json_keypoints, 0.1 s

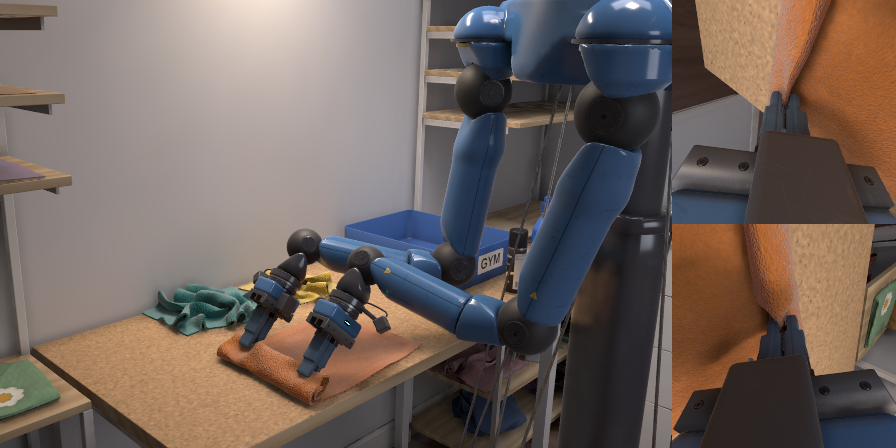R 561 -178 38, 57 35 -74, 63 39 67, 7. L 473 -30 40, 57 35 -74, -63 -38 -67, 6. Base. Camera 702 1081 615, -23 -94 -26, -97 24 1
{"right": {"points": [492.8, -220.5, 127.1, 552.4, -183.2, 28.9, 569.7, -172.6, 47.2]}, "left": {"points": [404.2, -71.8, 128.7, 464.7, -34.6, 31.2, 481.2, -24.7, 48.7]}, "base": [0.0, 0.0, 0.000]}

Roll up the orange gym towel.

{"right": {"points": [479.7, -227.5, 111.2, 546.9, -186.3, 19.9, 561.5, -177.2, 38.3]}, "left": {"points": [392.9, -79.0, 113.6, 459.4, -38.3, 21.4, 474.9, -28.9, 40.6]}, "base": [0.1, 0.0, 0.000]}
